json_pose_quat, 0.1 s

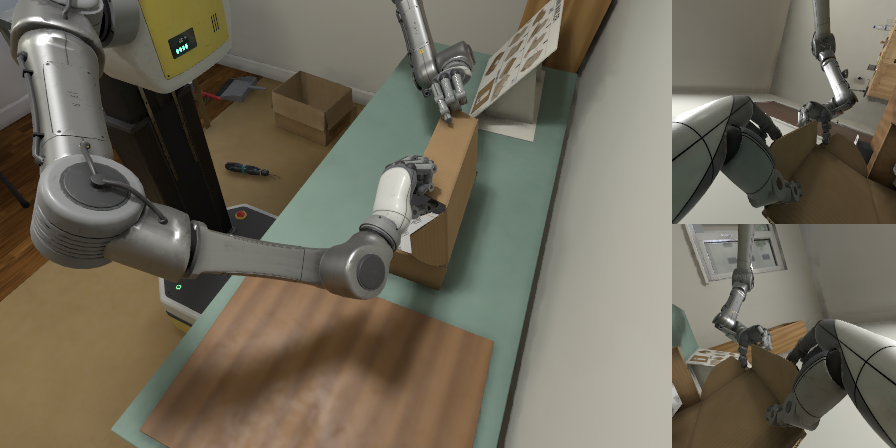R 690 -102 1029, 45 80 -39, -39 57 72, 32, tips 13 17 134, 16 84 136, 7 47 80, -11 44 71. L 681 89 1030, 52 -76 -39, 33 60 -73, 33, tips 13 -17 134, 17 -85 135, 7 -47 80, -11 -44 72. Base. Camera 771 -633 1525, -29 58 -76, 90 44 0
{"right": {"position": [0.690, -0.102, 1.029], "rotation": [0.308, -0.065, 0.830, 0.460], "gripper": 0.032, "thumb": [0.013, 0.017, 0.134], "index": [0.016, 0.084, 0.136], "middle": [0.007, 0.047, 0.080], "ring": [-0.011, 0.044, 0.071]}, "left": {"position": [0.681, 0.089, 1.030], "rotation": [0.328, 0.025, 0.833, -0.445], "gripper": 0.033, "thumb": [0.013, -0.017, 0.134], "index": [0.017, -0.085, 0.135], "middle": [0.007, -0.047, 0.080], "ring": [-0.011, -0.044, 0.072]}, "base": [0.000, 0.000, 0.000]}

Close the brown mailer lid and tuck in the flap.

{"right": {"position": [0.691, -0.105, 1.029], "rotation": [0.299, -0.055, 0.838, 0.453], "thumb": [0.013, 0.018, 0.134], "index": [0.016, 0.084, 0.135], "ring": [-0.011, 0.044, 0.072]}, "left": {"position": [0.682, 0.092, 1.032], "rotation": [0.319, 0.015, 0.840, -0.439], "index": [0.016, -0.084, 0.135], "middle": [0.006, -0.047, 0.080], "ring": [-0.011, -0.043, 0.071]}}
